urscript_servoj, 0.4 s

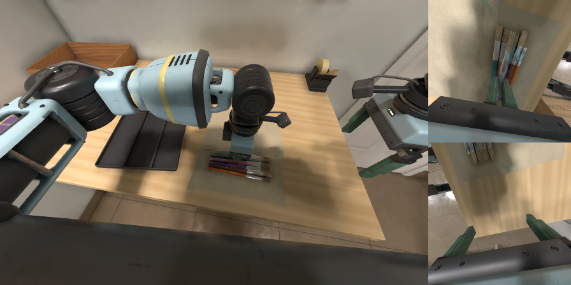R joints 126 65 -80 123 99 -101 -26, 420 -299 143, 0 0 -100, 100 -9 0, 110. L joints 118 8 -88 98 87 -92 -4, 434 -41 54, -1 -1 -100, -100 8 1, 10. Torso joints 340. Base. Head 5 55. Camera 208 6 430, 57 5 -82, 9 -100 0
servoj([2.1998, 1.1418, -1.3972, 2.1553, 1.7350, -1.7551, -0.4504]) # right
rq_move(0) # right
servoj([2.0603, 0.1360, -1.5315, 1.7165, 1.5253, -1.6040, -0.0773]) # left
rq_move(233) # left
set_torso([0.340])
set_base([0.000, 0.000, 0.0000])
set_head([0.0873, 0.9605])

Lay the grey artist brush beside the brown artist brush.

servoj([2.0270, 0.0987, -1.5577, 1.6969, 1.4868, -1.5790, -0.0668]) # left
rq_move(237) # left
